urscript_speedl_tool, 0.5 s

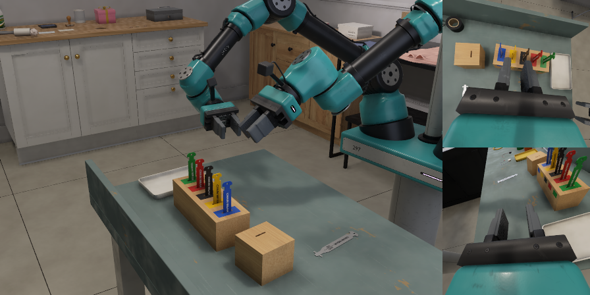R 20 442 1171, 38 19 -90, -92 3 -38, 36. L 60 351 922, -71 58 -39, -48 0 88, 22. Camera 571, 0 39 92, 100 1 0

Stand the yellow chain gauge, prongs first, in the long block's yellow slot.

speedl(in_tool([0.000, 0.000, 0.000, 0.00, 0.00, 0.00]), a=5) # right
rq_move(158) # right
speedl(in_tool([0.002, 0.000, -0.004, 0.00, 0.00, 0.00]), a=5) # left
rq_move(196) # left
